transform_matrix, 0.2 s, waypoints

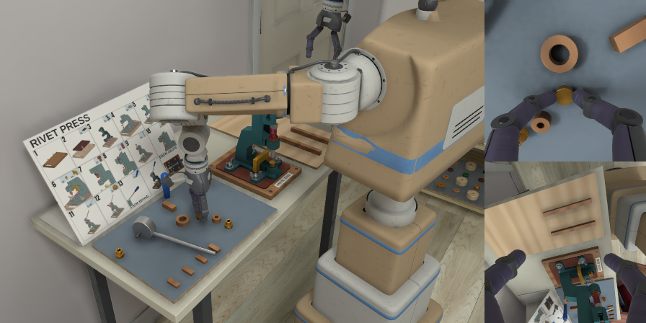R 421 -203 286, 3 17 -98, -99 17 0, 89, tips 0 -53 146, 0 53 146. L 362 341 25, 0 -1 -100, 94 -35 0, 16, tips 0 16 145, 0 -17 146. Base. Camera -429 935 853, 60 -57 -56, -69 -72 0
right matrix: -0.165 -0.986 0.030 0.421 -0.971 0.167 0.173 -0.203 -0.176 0.000 -0.984 0.286; gripper: 0.089; thumb: 0.000 -0.053 0.146; index: 0.000 0.053 0.146
left matrix: 0.349 0.937 0.002 0.362 0.937 -0.349 -0.005 0.341 -0.004 0.004 -1.000 0.025; gripper: 0.016; thumb: 0.000 0.016 0.145; index: 0.000 -0.017 0.146
base: 0.000 0.000 0.000

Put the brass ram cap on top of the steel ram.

right matrix: -0.165 -0.986 0.030 0.421 -0.971 0.167 0.173 -0.203 -0.175 0.000 -0.985 0.286; gripper: 0.090
left matrix: 0.341 0.940 0.001 0.359 0.940 -0.341 -0.006 0.335 -0.005 0.003 -1.000 0.048; gripper: 0.001; thumb: 0.000 0.006 0.141; index: 0.000 -0.002 0.140
